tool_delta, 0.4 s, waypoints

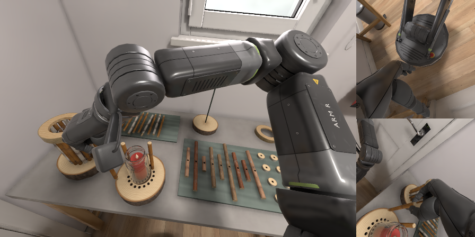R -168 269 179, -6 98 17, -99 -4 -9, 0, tips 15 37 124, 16 58 125, 7 45 62, -10 42 56, -22 42 51. L -297 632 -65, -48 88 -4, -88 -48 2, 96, tips 15 12 123, 21 -106 124, 4 -106 125, -13 -107 122, -28 -104 102. Base. Head -24 32. Camera 1270, 5 65 76, 100 -7 0

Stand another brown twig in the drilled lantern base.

R552448497500501497499t501511496i502489496m500500500r500499501l501499501 L500500499500500500500 B500500500
